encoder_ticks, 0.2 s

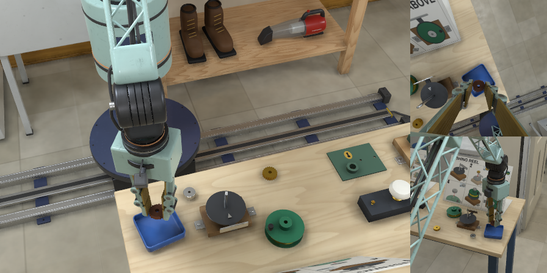R joints 5 45 93 0 42 -156, 862 -77 94, -1 1 -100, -50 -87 0, 37. Torso joints 161. Camera 1510 -137 1052, -64 18 -75, 28 96 -1
2109,2563,3107,2052,2530,275,37,161

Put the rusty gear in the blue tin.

2107,2575,3117,2047,2502,281,27,161
